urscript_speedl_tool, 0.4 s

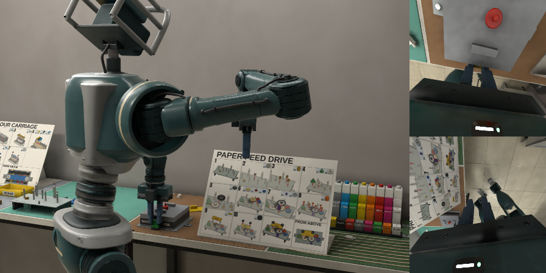R 123 293 1461, -1 100 -1, -6 -1 -100, 19. L -160 571 1688, 0 100 -1, 94 -1 -34, 19. Base. Camera 1408, 0 17 99, 100 -1 0

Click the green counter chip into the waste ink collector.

speedl(in_tool([0.000, 0.000, 0.000, 0.00, 0.00, 0.00]), a=5) # right
rq_move(211) # right
speedl(in_tool([0.000, -0.001, 0.023, 0.00, 0.00, 0.00]), a=5) # left
rq_move(254) # left
set_base([0.000, 0.000, 0.000])
